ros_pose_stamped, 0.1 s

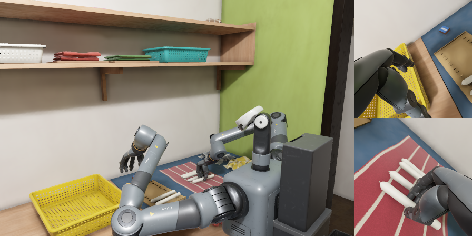R 514 -209 25, 1 0 -100, 99 -12 1, 13, tips 17 32 124, 25 62 125, 6 61 125, -14 60 121. L 513 247 201, 0 0 -100, -100 0 0, 96, tips 17 13 122, 29 -106 123, 6 -107 125, -18 -107 121. Base. Camera -389 834 663, 72 -67 -20, -69 -73 -2
right_pose: {position: {x: 0.5137, y: -0.2087, z: 0.0251}, orientation: {x: 0.750, y: 0.662, z: 0.001, w: 0.003}}
right_gripper: {position: 0.0132}
right_thumb: {thumb_x: 0.0166, thumb_y: 0.0319, thumb_z: 0.1235}
right_index: {index_x: 0.0248, index_y: 0.0618, index_z: 0.1246}
right_middle: {middle_x: 0.0056, middle_y: 0.0613, middle_z: 0.1249}
right_ring: {ring_x: -0.0137, ring_y: 0.0602, ring_z: 0.1212}
left_pose: {position: {x: 0.5135, y: 0.2475, z: 0.2006}, orientation: {x: -0.707, y: 0.707, z: 0.000, w: 0.000}}
left_gripper: {position: 0.0960}
left_thumb: {thumb_x: 0.0169, thumb_y: 0.0127, thumb_z: 0.1219}
left_index: {index_x: 0.0291, index_y: -0.1060, index_z: 0.1235}
left_middle: {middle_x: 0.0056, middle_y: -0.1069, middle_z: 0.1246}
left_ring: {ring_x: -0.0180, ring_y: -0.1070, ring_z: 0.1210}
base: {forward: 0.0000, left: 0.0000, turn_left: 0.000}

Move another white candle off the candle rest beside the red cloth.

right_pose: {position: {x: 0.5151, y: -0.2080, z: 0.0229}, orientation: {x: 0.750, y: 0.662, z: 0.001, w: 0.003}}
right_gripper: {position: 0.0000}
right_thumb: {thumb_x: 0.0174, thumb_y: 0.0433, thumb_z: 0.1201}
right_index: {index_x: 0.0248, index_y: 0.0568, index_z: 0.1234}
right_middle: {middle_x: 0.0056, middle_y: 0.0566, middle_z: 0.1231}
right_ring: {ring_x: -0.0138, ring_y: 0.0585, ring_z: 0.1206}
left_pose: {position: {x: 0.5132, y: 0.2475, z: 0.2008}, orientation: {x: -0.707, y: 0.707, z: 0.000, w: 0.000}}
